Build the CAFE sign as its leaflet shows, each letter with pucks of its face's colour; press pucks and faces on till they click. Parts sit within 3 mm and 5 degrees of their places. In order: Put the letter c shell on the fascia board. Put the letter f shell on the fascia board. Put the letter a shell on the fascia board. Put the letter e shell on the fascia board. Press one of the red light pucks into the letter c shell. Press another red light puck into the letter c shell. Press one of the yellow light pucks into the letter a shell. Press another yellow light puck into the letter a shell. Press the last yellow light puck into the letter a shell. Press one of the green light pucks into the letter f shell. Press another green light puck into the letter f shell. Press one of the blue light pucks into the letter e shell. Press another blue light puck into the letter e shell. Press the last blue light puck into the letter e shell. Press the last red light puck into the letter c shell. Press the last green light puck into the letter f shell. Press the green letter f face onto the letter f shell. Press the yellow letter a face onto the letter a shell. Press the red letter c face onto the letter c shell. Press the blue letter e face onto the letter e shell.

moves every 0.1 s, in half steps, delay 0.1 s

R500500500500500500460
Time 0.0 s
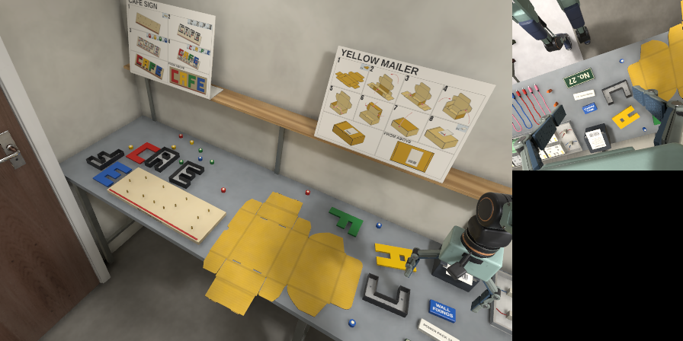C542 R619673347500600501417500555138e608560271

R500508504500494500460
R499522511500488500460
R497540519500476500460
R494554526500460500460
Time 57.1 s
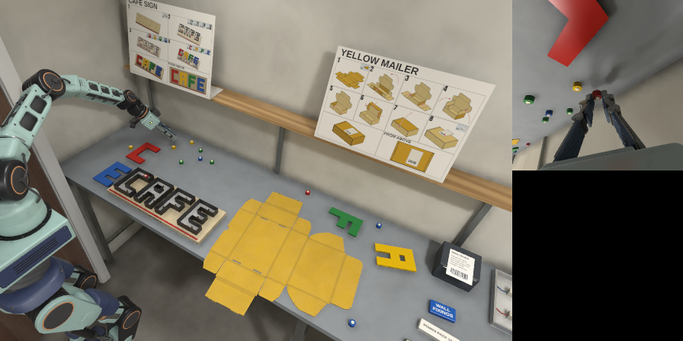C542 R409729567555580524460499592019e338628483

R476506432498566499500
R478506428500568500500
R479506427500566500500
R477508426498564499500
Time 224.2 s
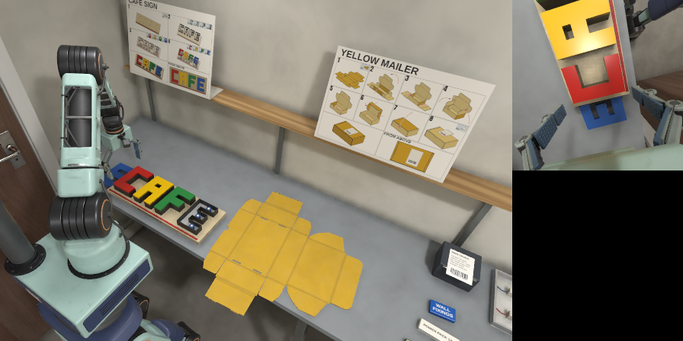C542 R378719496500600500450500414138e399585437

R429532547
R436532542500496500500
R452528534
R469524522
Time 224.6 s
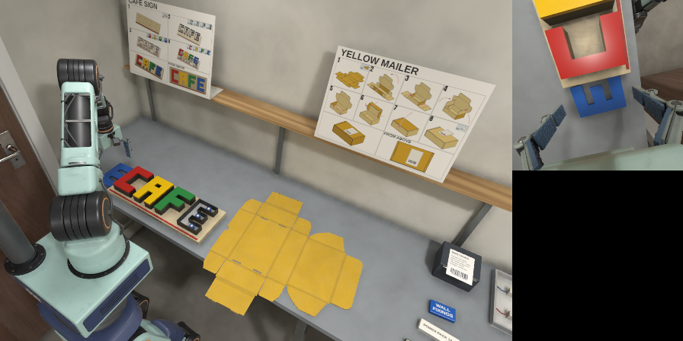C542 R364725505500600499452499412137e391597444

R484522510
R496512504
R499504502
hold
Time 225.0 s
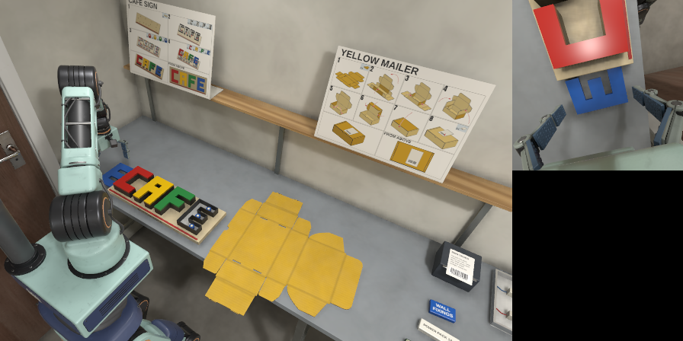C542 R360729508500600499452500412137e388603447

hold
R500514500
R499530497
R499540497
R498536499502500501500
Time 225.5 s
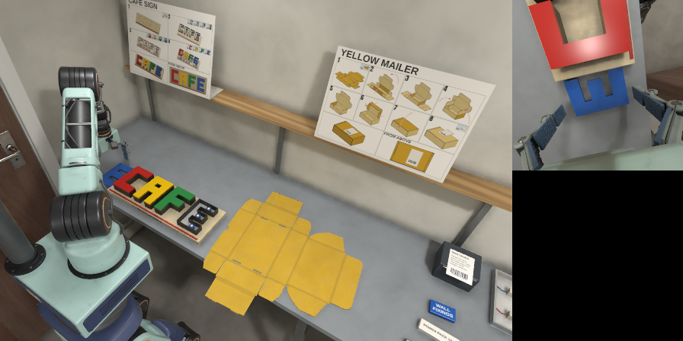C542 R360732507500600499452500412137e388604448

R499530497
R500522500
R500512500
R500504500
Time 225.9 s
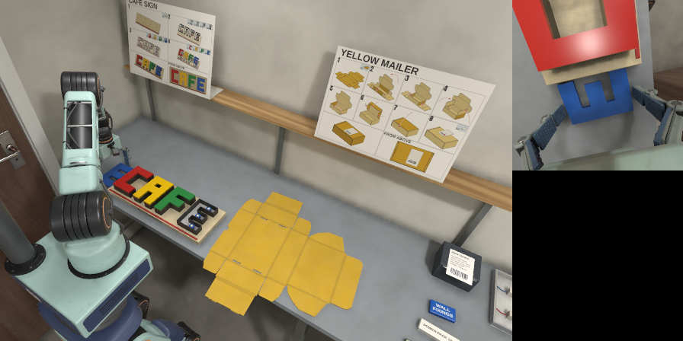C542 R360739507500600500452500412137e387608450

hold
R500500500500500500482
hold
hold
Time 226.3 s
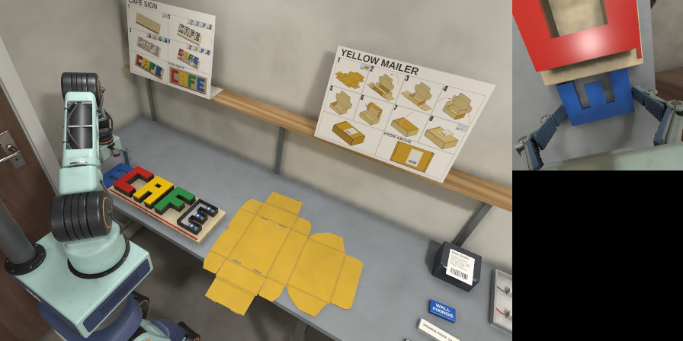C542 R360739507500600500452500412135e387609450

hold
hold
hold
hold
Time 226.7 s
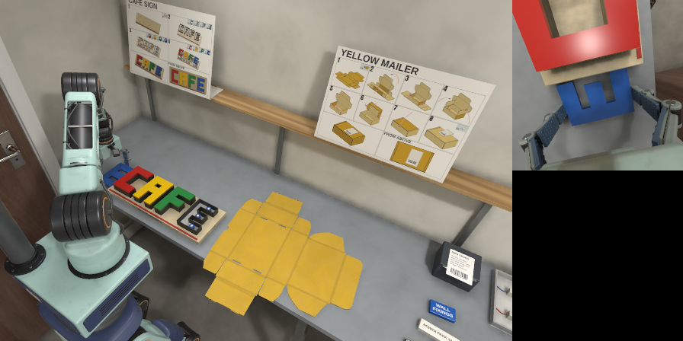C542 R360739507500600500452500412131e387609450

hold
R497486501
R496466503
R504442497
R517428488
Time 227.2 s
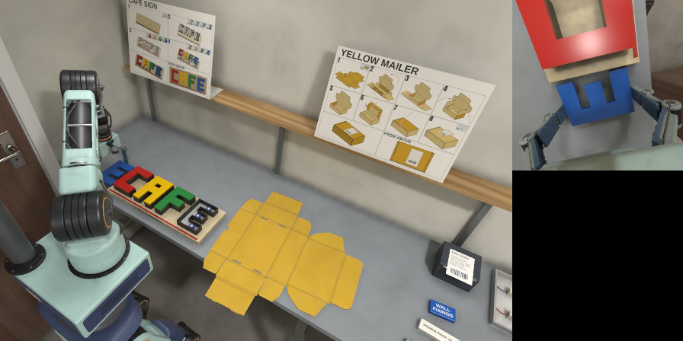C542 R360735507500600500452500412131e388607449

R547432472
R579448454
R598470442
R603486437498502499500
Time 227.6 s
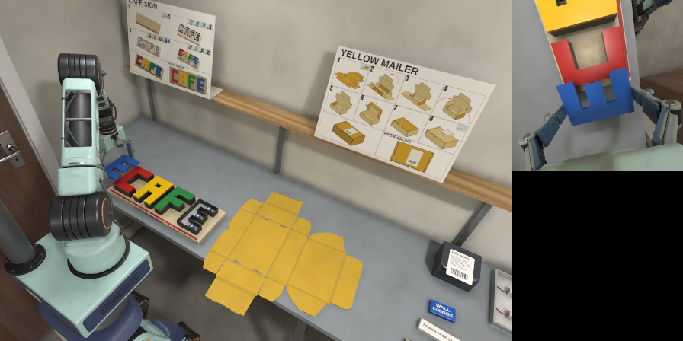C542 R372722500499600501452501412131e395593442

R604494436
R604492436
R604492436498502499500
R603494437
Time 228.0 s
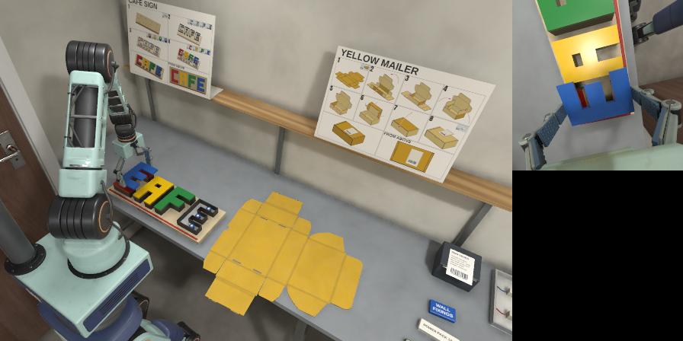C542 R395720486500600501451501413131e407582435

R600494438
R603492437498502499500
R604492436e547478463
R600494438e547482465
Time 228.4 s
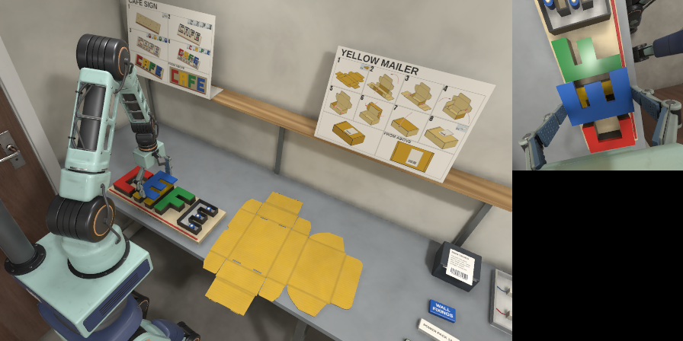C542 R417719473500600501450501413131e419575426

R603494437498502499500e550484462
R603492437e551486461
R600494438e551490461
R597498441e549494464
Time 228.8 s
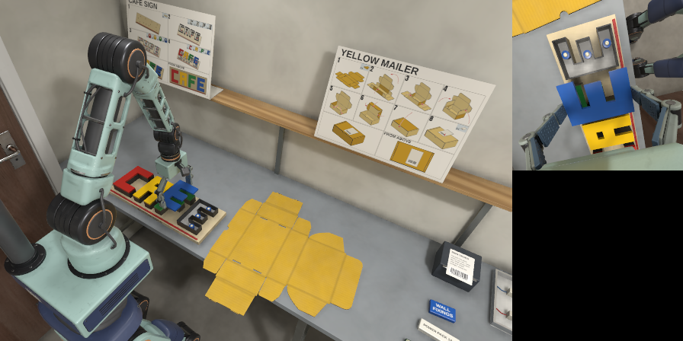C542 R440718459500600500449500414131e430571418

R581516451498502499500e545506482
R556534463e538520504
R532538480e527522518
R513530493e513518520
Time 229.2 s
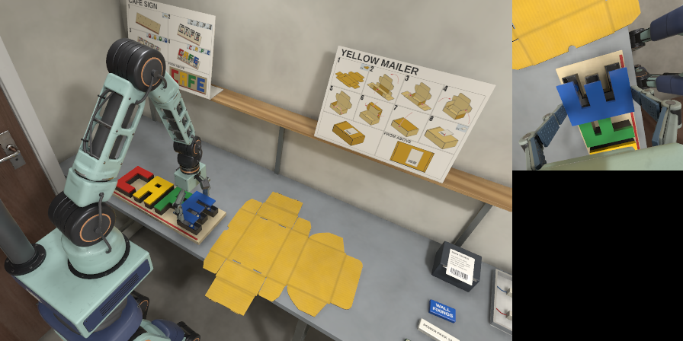C542 R455722449500600500449500414131e441573413

R503516499e502510514
hold
hold
hold
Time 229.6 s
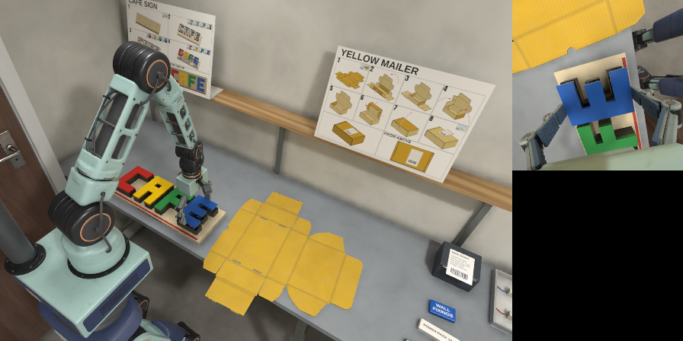C542 R456725449500600500449500414131e443575416

R502506501
R504512502501500503500
R504512502
R500510500
R500508500
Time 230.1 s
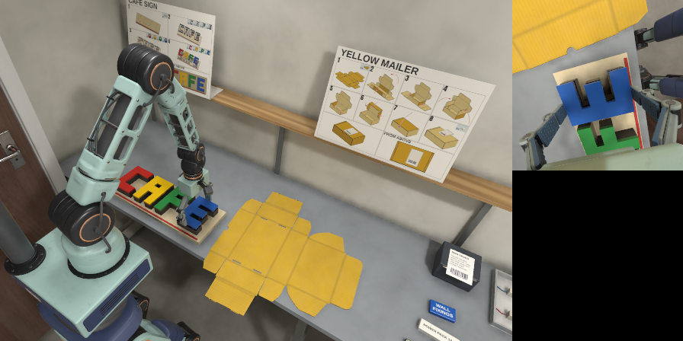C542 R457727449499600500449499414131e445577417

R500510500
R500510500
R500512500
R500516500
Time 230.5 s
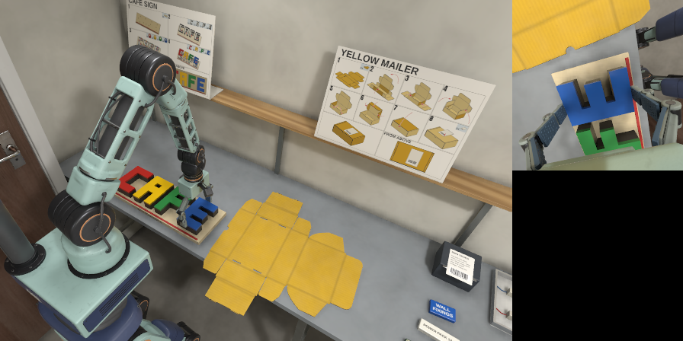C542 R457729449500600500449500414131e445578418

R500520500
R500520500
hold
hold
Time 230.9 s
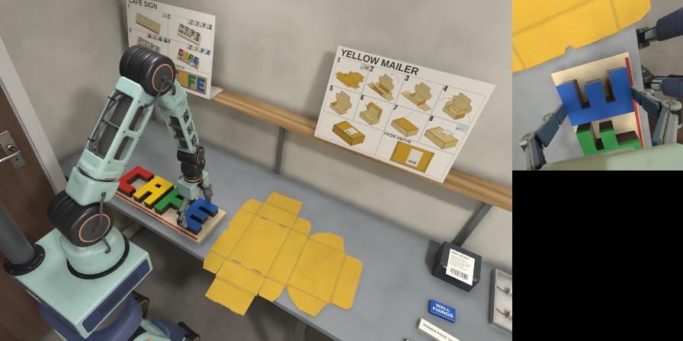C542 R457729449500600501449500414131e445578419

R500508500
R500502500498500499510
R500500500
hold
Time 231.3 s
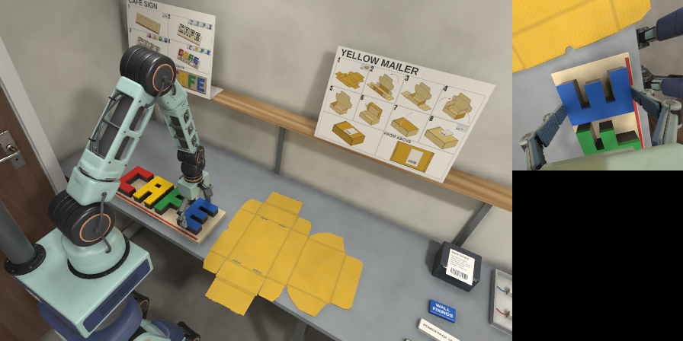C542 R457729449500600501449500414132e445578418

hold
hold
hold
R500488500
R500474500
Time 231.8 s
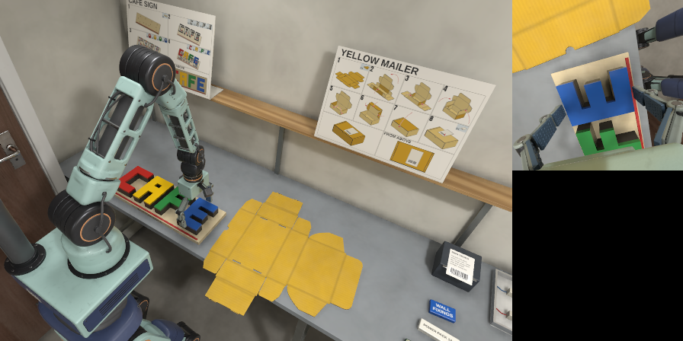C542 R457729449500600500449500414138e445578419

R499454497
R496436496
R491410487
R488398479
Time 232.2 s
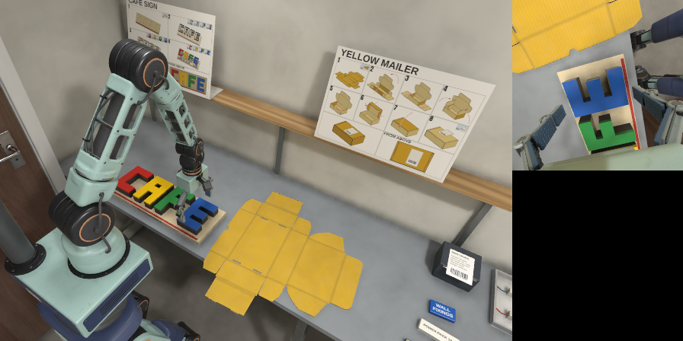C542 R456720449500600500449500414138e441572412

R487400478
R486416479
R490440484
R493462487
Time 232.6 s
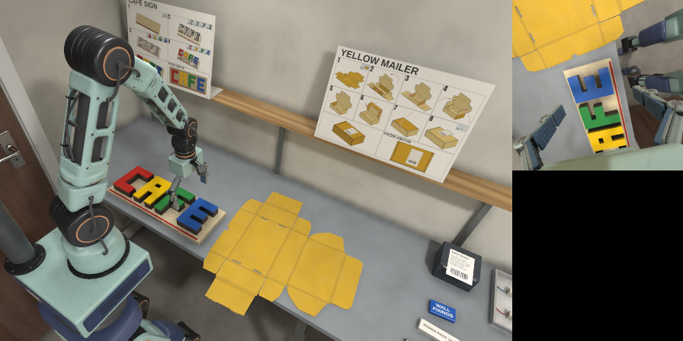C542 R454699444501600500449501414138e430560394

R497482496499500502500
hold
hold
hold
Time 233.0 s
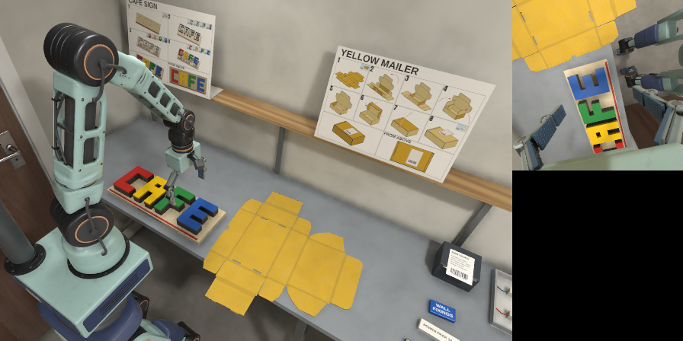C542 R453694443500600500449500414138e427559390

hold
hold
hold
hold
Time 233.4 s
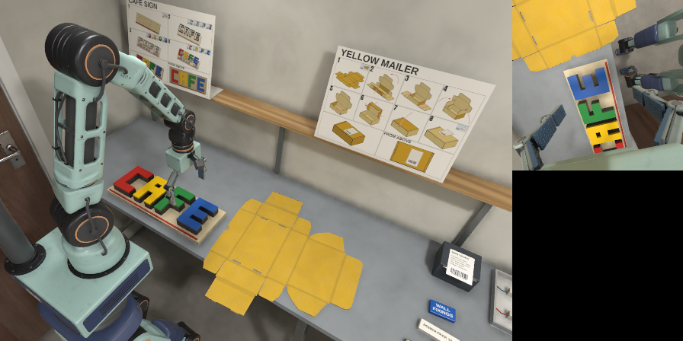C542 R453694443500600500449500414138e427559390

hold
hold
hold
hold
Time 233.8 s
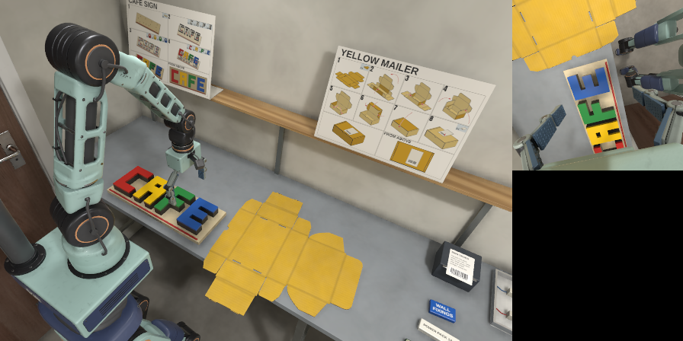C542 R453694443500600500449500414138e427559390

done
